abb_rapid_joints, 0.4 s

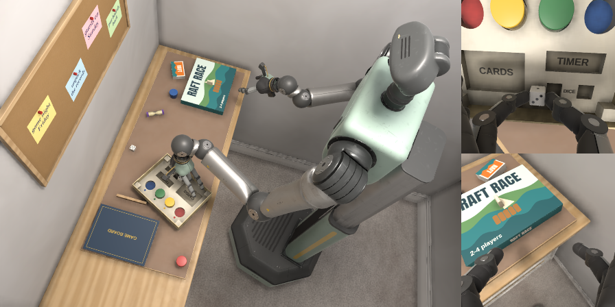R joints -4 30 -40 118 50 -64 103, 511 -241 127, 68 -19 -71, -26 -97 0, 90, tips 0 -55 145, 23 101 131, 0 53 147, -23 101 131. L joints 16 10 -17 84 46 -105 136, 526 275 61, -4 6 -100, 98 -21 -6, 17, tips 0 17 145, 23 -94 136, 0 -17 147, -23 -94 136. Torso joints 935. Base. Camera 231 748 1408, 12 -44 -89, -85 -51 14
T_ROB_R: MoveAbsJ [-4.0,29.8,-39.7,117.5,50.0,-63.5,103.1], vmax, fine, tool0;
T_ROB_R: g_MoveTo 89.7;
T_ROB_R: Set_thumb [0.0,-54.8,144.9];
T_ROB_R: Set_index [23.0,101.0,130.7];
T_ROB_R: Set_middle [0.0,52.5,146.7];
T_ROB_R: Set_ring [-23.0,101.0,130.7];
T_ROB_L: MoveAbsJ [16.3,10.1,-16.6,84.3,46.4,-105.3,135.5], vmax, fine, tool0;
T_ROB_L: g_MoveTo 16.6;
T_ROB_L: Set_thumb [0.0,16.9,145.3];
T_ROB_L: Set_index [23.0,-93.7,136.3];
T_ROB_L: Set_middle [0.0,-17.3,146.9];
T_ROB_L: Set_ring [-23.0,-93.6,136.3];
Set_torso [934.6];
Set_base [0.0,0.0,0.0];

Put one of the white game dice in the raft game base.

T_ROB_R: MoveAbsJ [-4.0,29.8,-39.8,117.6,50.2,-63.5,103.0], vmax, fine, tool0;
T_ROB_R: g_MoveTo 89.8;
T_ROB_R: Set_thumb [0.0,-55.1,144.7];
T_ROB_R: Set_index [23.0,103.0,128.8];
T_ROB_R: Set_middle [0.0,52.9,146.6];
T_ROB_R: Set_ring [-23.0,103.0,128.8];
T_ROB_L: MoveAbsJ [19.9,8.0,-15.5,78.9,45.5,-103.4,134.8], vmax, fine, tool0;
T_ROB_L: g_MoveTo 2.1;
T_ROB_L: Set_thumb [0.0,13.6,144.3];
T_ROB_L: Set_index [23.0,-93.3,136.6];
T_ROB_L: Set_middle [0.0,-13.0,145.7];
T_ROB_L: Set_ring [-23.0,-93.3,136.6];
